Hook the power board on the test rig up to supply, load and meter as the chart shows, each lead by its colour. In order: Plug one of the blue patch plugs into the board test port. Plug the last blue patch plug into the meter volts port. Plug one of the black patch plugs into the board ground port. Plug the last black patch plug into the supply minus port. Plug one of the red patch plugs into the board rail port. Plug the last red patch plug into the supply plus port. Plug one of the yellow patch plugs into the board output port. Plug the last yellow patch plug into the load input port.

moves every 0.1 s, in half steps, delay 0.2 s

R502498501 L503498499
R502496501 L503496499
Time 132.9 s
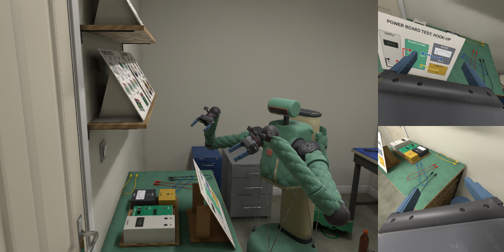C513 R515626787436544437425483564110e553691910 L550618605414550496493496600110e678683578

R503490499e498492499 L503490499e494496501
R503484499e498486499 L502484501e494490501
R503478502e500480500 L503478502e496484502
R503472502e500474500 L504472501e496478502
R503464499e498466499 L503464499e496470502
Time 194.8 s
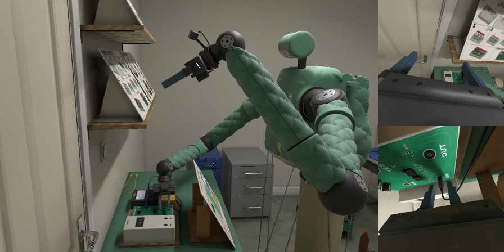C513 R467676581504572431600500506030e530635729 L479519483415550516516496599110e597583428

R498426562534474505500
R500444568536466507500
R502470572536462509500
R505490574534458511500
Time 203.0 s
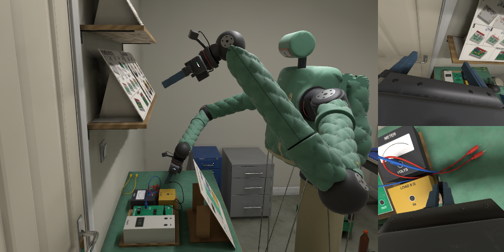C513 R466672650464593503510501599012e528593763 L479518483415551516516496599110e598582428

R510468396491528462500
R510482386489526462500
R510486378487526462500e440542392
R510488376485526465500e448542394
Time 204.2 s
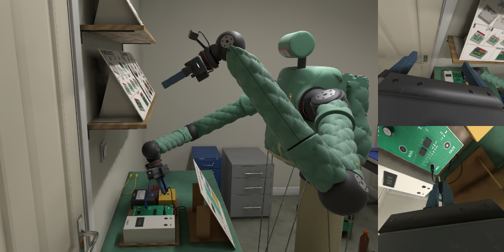C513 R469658578536588470565499576012e504618706 L479519483415550516516496599110e598582428

R506496390467526473500e519556425
R511508410465524475500e530560441
R514522433467520477500
R514536453471516481500
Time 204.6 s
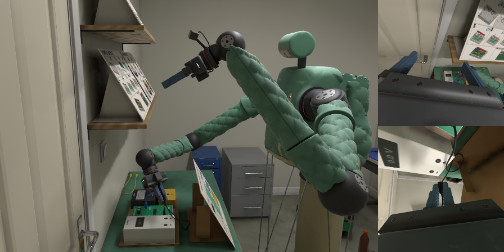C513 R470657552545571445578500563012e508629692 L479519483415550516516496599110e597582428

R509544476482512489500
R506544488490506494500
R502532498
R502522502
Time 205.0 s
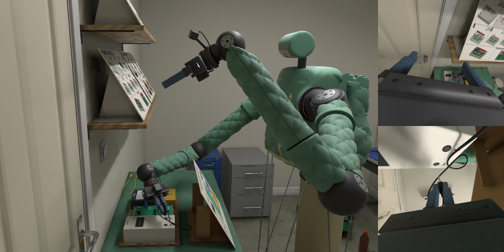C513 R472665543546554429584500554012e516640688 L479518483415550516516496599110e597582428

hold
hold
hold
R502498502
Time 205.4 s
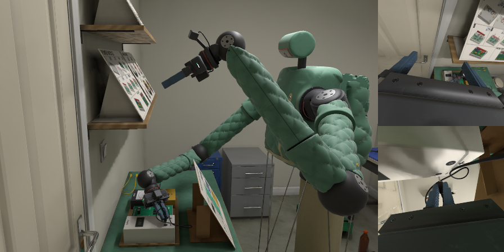C513 R472670542546553429584500554012e517641687 L479519483415550516516496599110e597582428

hold
R502498504
hold
hold
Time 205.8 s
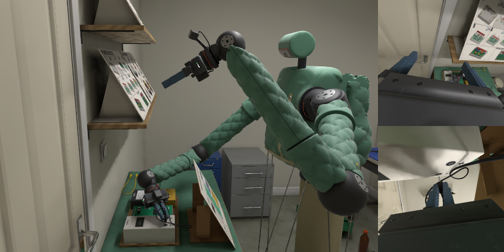C513 R472670542546554429584500554012e517641687 L479518483415550516516496599110e597582428

hold
R502498502
R502502502498500500500
R502506500
R502508502
R502508502
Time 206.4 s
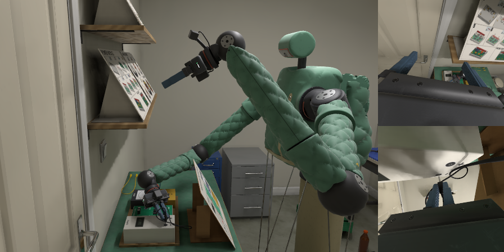C513 R472671542546553429584500554012e518642687 L479518483415550516516496599110e597582428

R502508502
R500508502
R500510502
R500510502
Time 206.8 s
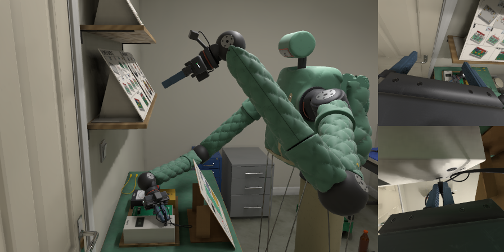C513 R472673542546553428584500554012e519642687 L479518483415550516516496599110e597582428

R500514502
R500516502
R500514502
hold
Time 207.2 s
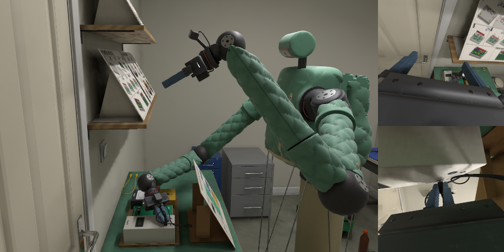C513 R472674542546552428584500554012e519643686 L479518483415550516516496599110e597582428

R502506502
R502502502502502502500
R502498502
R502496502
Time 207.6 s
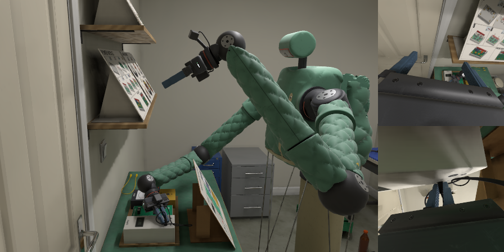C513 R472674542546552428584500554012e519643686 L479519483415550516516496599110e597582428

hold
hold
R502496504500500500518
hold
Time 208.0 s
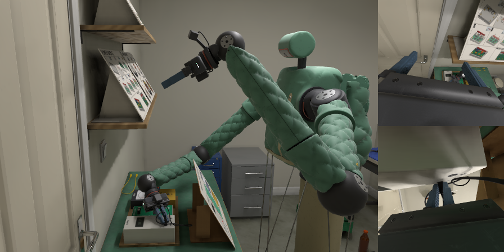C513 R472674542546553428584500554012e519643686 L479519483415550516516496599110e597582428

hold
R500496502
hold
hold
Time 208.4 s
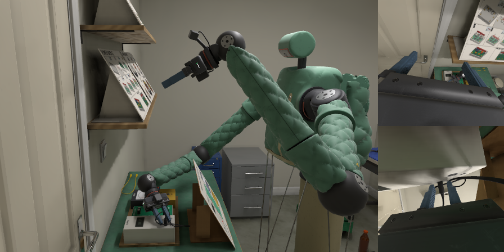C513 R472674542546553428584500554030e519643686 L479518483415550516516496599110e597582428

R500490506
R496478512
R491460520502500502500e480478509
R487440530508502506500
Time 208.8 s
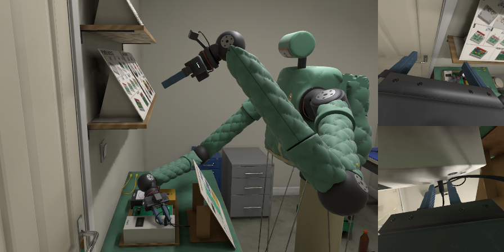C513 R471673543546553429584500554030e519642687 L479519483415550516516496599110e597582428

R485426539516502511500
R488424544529502519500
R488432558537504523500
R489452576539506523500
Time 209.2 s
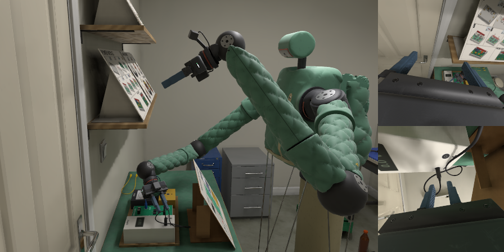C513 R468659550540565435585500553030e511632695 L479518483415550516516496599110e597582428

R485472599537506521500
R482488617535506521500
R480498631535508519500
R481502635537508519500e496446570
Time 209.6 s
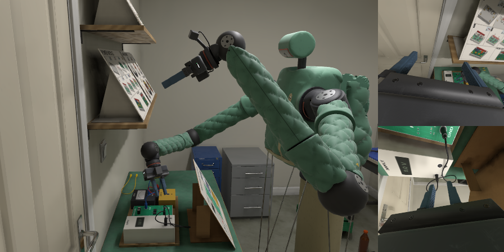C513 R465652570525586455588500548030e506618709 L479519483415550516516496599110e597582428

R481502635537508519500e498446566
R480500633537508517500e502450562
R481500633537508517500
R481498635537508517500
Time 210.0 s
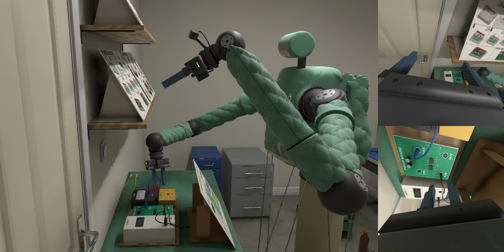C513 R461653598510597478591500542030e507607726 L479518483415550516516496599110e598582428

R483500635537508515500
R483498639539508515500
R483500635539506515500
R482502631536506513500
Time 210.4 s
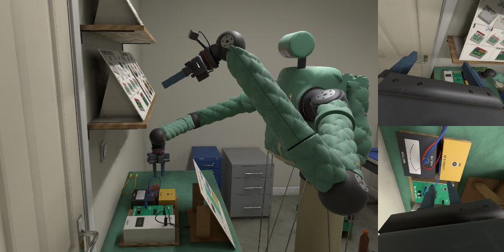C513 R457653627498600504593501537030e511598740 L479518483415550516516496599110e598582428

R484514617534508513500
R487536598534506511500e506490514
R491556584532506509500
R492568570528506509500
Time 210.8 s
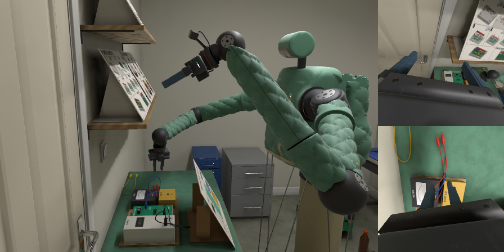C513 R453657652489595530595500532030e515592749 L479518483415550516516496599110e598582428

R494578564528506509500
R494576560528504509500
R494576560528504509500
R496572558526504509500
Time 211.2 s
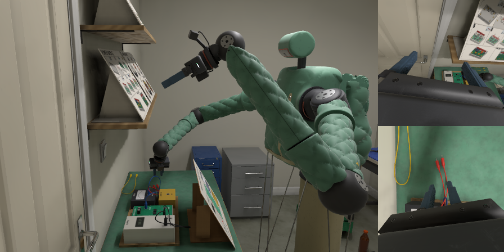C513 R452673667486585550596500528030e517596749 L479518483415551516516496599110e598582428

R496560550522504507500
R497544536516502505500
R501524520510502504500
R502508508
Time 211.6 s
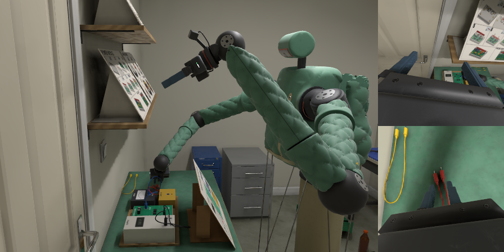C513 R450686677483575563597500525030e517601747 L479518483415551516516496599110e598582428

R500498502500500500500
hold
hold
hold
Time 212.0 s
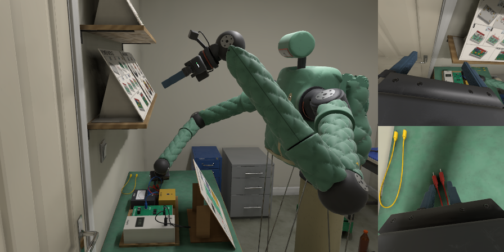C513 R450687678483574565597500525030e517601746 L479518483415550516516496599110e598582428

hold
R502496500
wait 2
R502498500
hold
R502500502500500500496
R508506512
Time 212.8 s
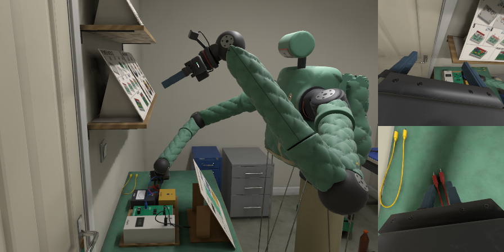C513 R450687678483574565597500525030e517601746 L479518483415550516516496599110e598582428

R515514520e500500502
R513518520
R506516512
R502514508
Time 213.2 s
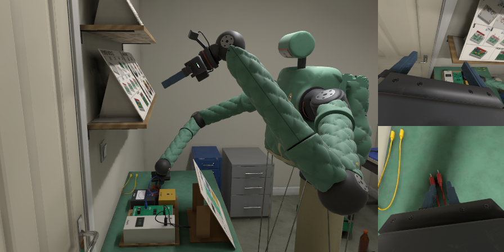C513 R452690680483574565597500525026e518601748 L479518483415550516516496599110e597583428

R502514504
R502512502
R502512502
R500510504
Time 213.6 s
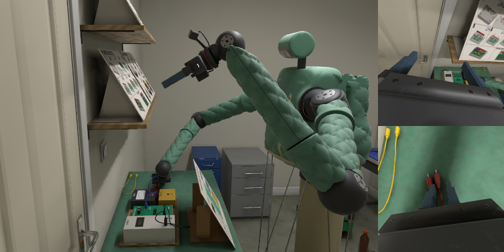C513 R452694681483574565597500525026e518602747 L479518483415550516516496599110e597583428

R500510504
R498504502
R496500498
R490500496
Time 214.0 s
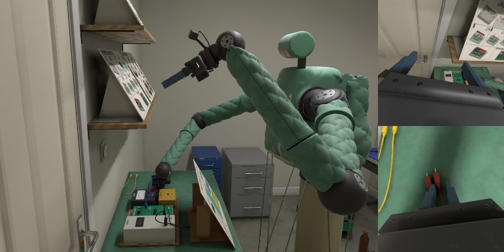C513 R452696682483574565597500525026e519603747 L479518483415550516516496599110e597583428

R486498496
R486500498
R490500504
R496500512
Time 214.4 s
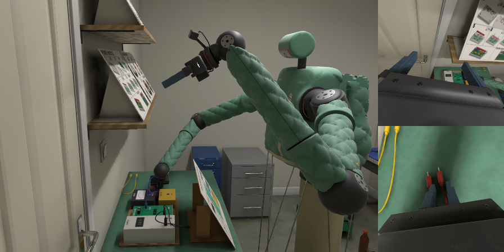C513 R449696681483574565597500525025e517603745 L479518483415550516516496599110e597583428

R503498518
R505498524
R505498524
R505500522
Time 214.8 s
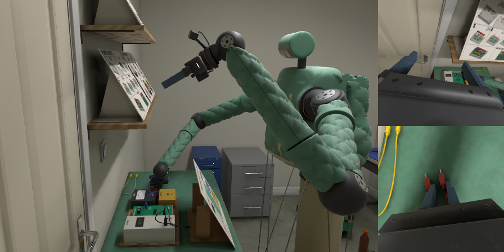C513 R449696684483574565597500525026e518603747 L479519483415550516516496599110e597583428

R505498516
R504498512
hold
hold
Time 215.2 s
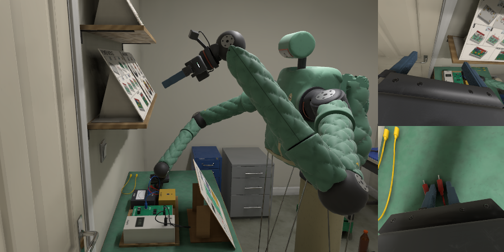C513 R449696687483574565597500525026e520602749 L479518483415550516516496599110e597583428

R500498502500500500474
hold
hold
hold
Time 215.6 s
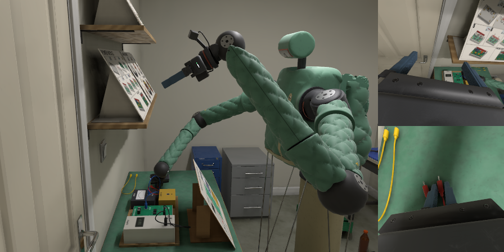C513 R449696687483574565597500525012e520602749 L479518483415550516516496599110e597583428

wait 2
R502486500
R504468498498502500500
R506442488488502498500
R507424472476502495500
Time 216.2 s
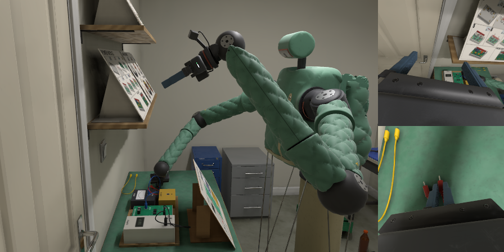C513 R449693687484575565597500524012e520601750 L479518483415551516516496599110e597583428

R510412456464502491500e503464522
R512406442456504488500
R512402434447504486500
R514408429446506488500
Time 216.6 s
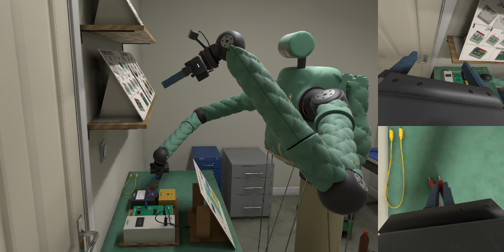C513 R451676678489589545597501523012e522593757 L479518483415550516516496599110e598582428

R511418422450510490500
R509436406454516492500
R504464390460524493500e475522465
R500484374464532497500
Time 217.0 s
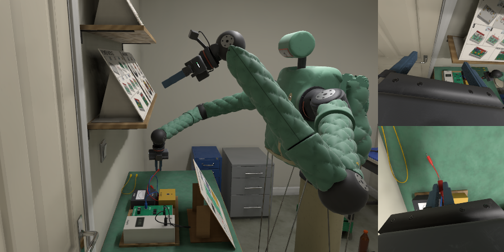C513 R453659661498599511599501515012e524590760 L479518483415550516516496599110e598582428

R498494368466536499500
R499496364466538501500
R497496366466538505500
R497496366466538507500
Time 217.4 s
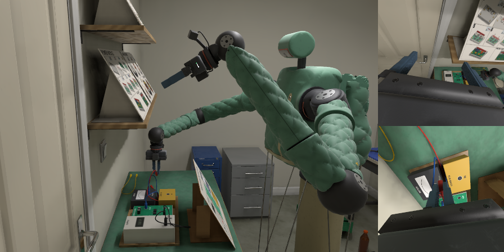C513 R452657633498599486599500489012e519598750 L479519483415551516516496599110e597583428

R496494370468538509500e482556433
R494496370468536511500e484556429
R490498372468536515500
R490504380469536517500
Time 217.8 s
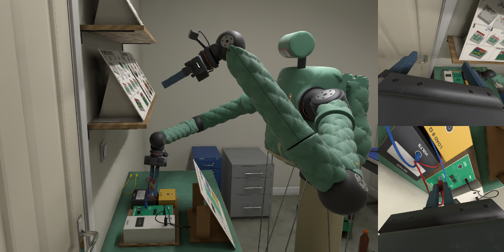C513 R451657605486593465593500462012e515609737 L479518483415550516516496599110e598582428

R487522398467534519500
R481540419467532523500
R478554445469526525500
R481562461473520523500
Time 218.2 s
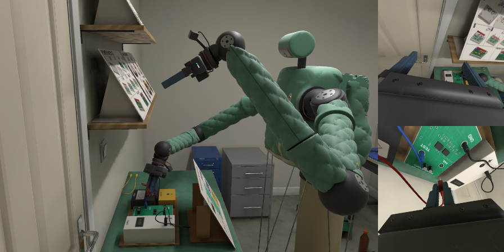C513 R447661582464580452580500441012e518625725 L479519483415550516516496599110e598582428

R487560482483512517500
R496556492492506508500
R498540500496502504500
R500526502
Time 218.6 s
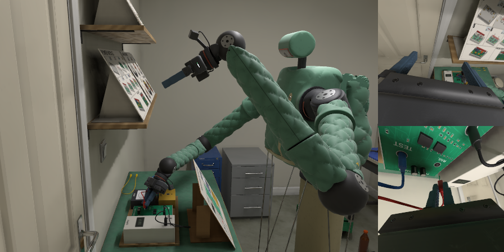C513 R444674576451568446574500433012e527637720 L479518483415550516516496599110e598582428

hold
R502502504
hold
hold
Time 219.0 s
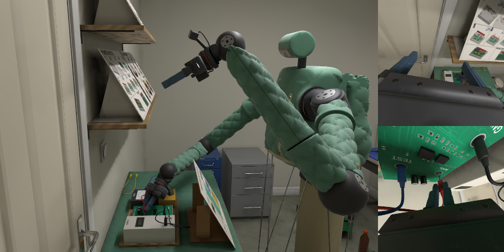C513 R444678576450567445574500433012e528639720 L479519483415550516516496599110e598582428

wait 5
R502500502
R502504502500500502500
R502506502
R502508504
R502508504
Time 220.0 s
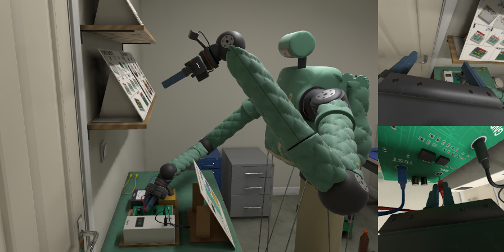C513 R444679576450567445574500433012e529640720 L479518483415550516516496599110e598582428

R502508502498500500500
R502512502e494500490
R502512504
R500510504
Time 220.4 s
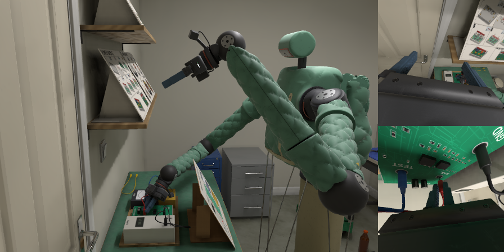C513 R444681576450567445574500433012e530640720 L479518483415550516516496599110e597582428

R500514502
R502516502
R500516502
hold
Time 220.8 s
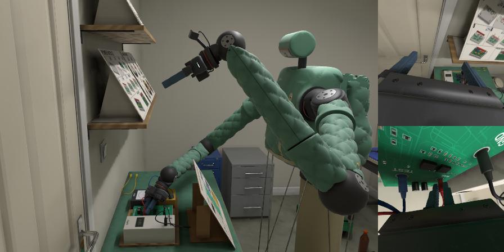C513 R444682576450566445574500433012e530641719 L480518483415550516516496599110e597582428

R500506504
R500502504
R502498504
R502496504
hold
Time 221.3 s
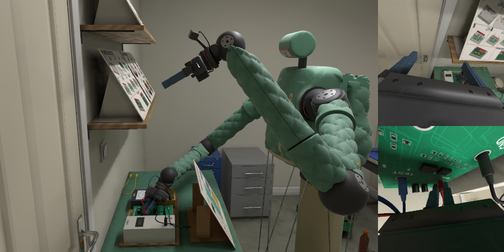C513 R444683576450566445574500433012e530641719 L479519483415550516516496599110e597583428

hold
R502496504500500500518
hold
hold
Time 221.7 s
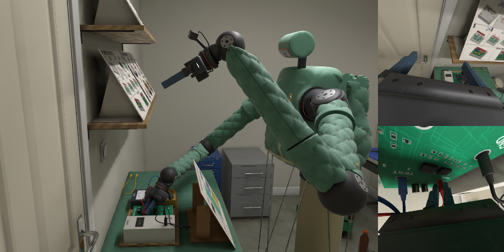C513 R444683576450567445574500433012e530641720 L479518483415550516516496599110e597582428

hold
R502494502
R504486504
R508472510
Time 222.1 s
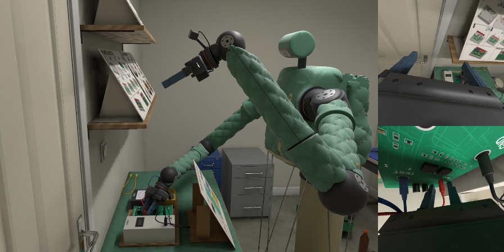C513 R444682577450567445574500433030e530640720 L479518483415550516516496599110e597582428

R511450518504498498500
R509430526508496494500
R499418534518492485500
R487418540525486479500
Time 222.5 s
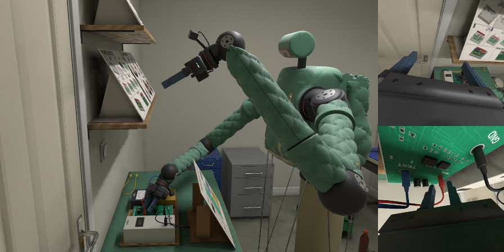C513 R445675579451568446575501433030e527636724 L479519483415550516516496599110e598582428

R480428553533480475500
R482446569537474475500
R489470584537472477500
R491486600537468477500
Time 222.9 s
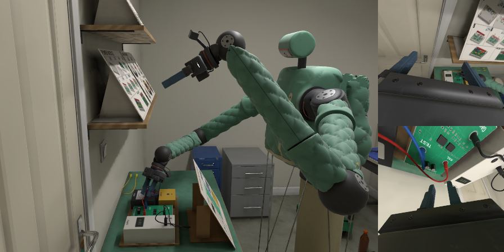C513 R443660588468584456581501442030e514618727 L479519483415550516516496599110e598582428

R494496606537468481500
R492498608537468483500e474446511
R490500608539468485500
R490500606540468489500
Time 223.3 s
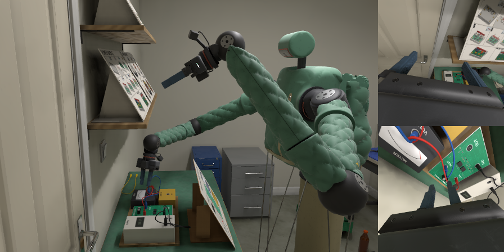C513 R441658609489597476593501462030e510605733 L479518483415550516516496599110e598582428

R490498608540468491500
R488498612542466493500
R486496609542468497500
R486498609542468499500
